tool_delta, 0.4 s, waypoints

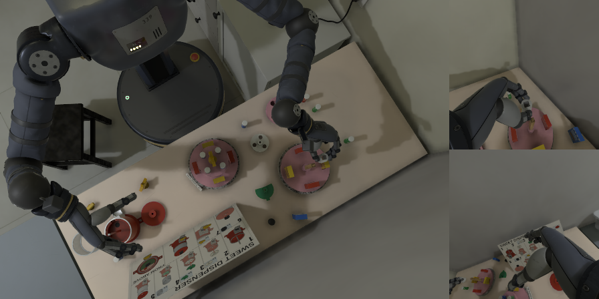R -205 790 -66, 82 54 17, 8 18 -98, 96, tips 15 -12 123, 21 106 124, 4 106 125, -13 107 122, -28 104 102. L 287 998 108, 15 81 -56, -96 -1 -26, 19, tips 15 -30 124, 24 -64 125, 7 -65 124, -10 -43 56, -22 -42 51. Camera 1201, 0 99 13, 100 0 0

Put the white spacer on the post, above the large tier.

R500500500 L502519518501500498485t502485495i499509497m500505498r500500500l501501501
